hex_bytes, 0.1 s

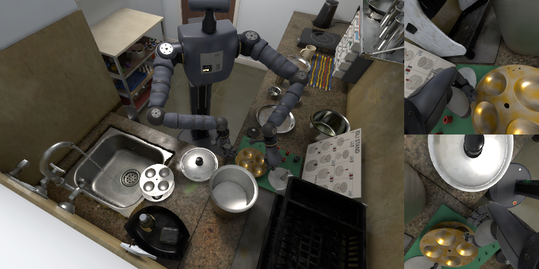R 184 970 569, 74 57 -35, -51 82 25, 24, tips 15 27 125, 21 66 126, 4 67 125, -13 67 122, -28 69 109. L 361 979 493, 0 100 0, -34 0 94, 0, tips 21 -44 80, 17 -48 124, 6 -44 75, -10 -40 66, -22 -39 60. Base. Camera 1028, 1 81 59, 100 -1 0

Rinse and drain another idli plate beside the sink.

8077F780D800800800BF9800800800800800800800800800800800800800800800800800800800800800FFF800800800800800800800800800800800800800800800800800800
